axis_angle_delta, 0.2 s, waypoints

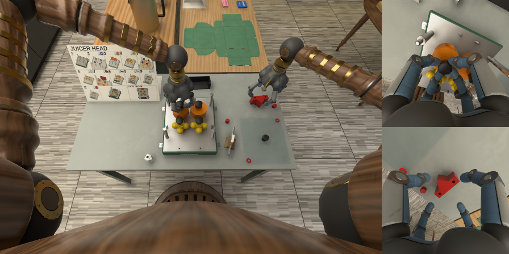R 660 -389 90, 0 0 -100, 99 10 0, 104, tips 0 -62 179, 61 0 179, 0 62 179, -62 0 179. L 564 52 132, -1 1 -100, 92 -38 -1, 30, tips 0 25 177, 25 -5 178, -5 -25 178, -24 4 177. Base. Head 0 64. Camera 100 -2 836, 43 0 -90, 0 -100 0

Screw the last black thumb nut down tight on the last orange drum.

right position: -0.1 0.0 0.0; rotation: -0.27 -0.17 -0.95 0.3; gripper: 10.4; thumb: 0.0 0.1 0.0; index: 0.1 0.0 0.0; middle: 0.0 0.0 0.0; ring: 0.0 0.0 0.0
left position: 0.0 0.1 0.0; rotation: 0.00 0.00 -1.00 41.4; gripper: 1.5; thumb: 0.0 -0.9 -0.4; index: -1.6 1.0 -0.8; middle: 1.0 1.7 -0.9; ring: 1.4 -0.8 -0.7
base: 0.0 0.0 0.0
head: -0.4 0.1
